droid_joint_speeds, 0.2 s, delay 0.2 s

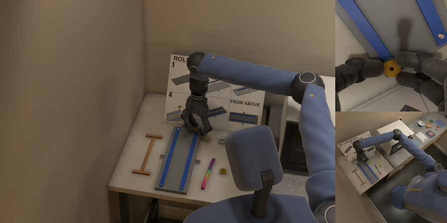R joints 99 13 -101 73 -84 10 115, 895 7 29, 0 0 -100, 82 57 0, 15, tips 0 -21 158, 15 14 159, -15 18 160. Torso joints 634. Base. Camera -790 328 1527, 77 -9 -63, -12 -99 0

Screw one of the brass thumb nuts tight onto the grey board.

[0.04, -0.01, -0.07, 0.01, 0.05, 0.05, 1.61, 0.90, 0.000, -0.031, 0.009, 0.000, 0.024, 0.010, 0.000, 0.025, 0.010, -0.001, 0.000, 0.000, 0.00]
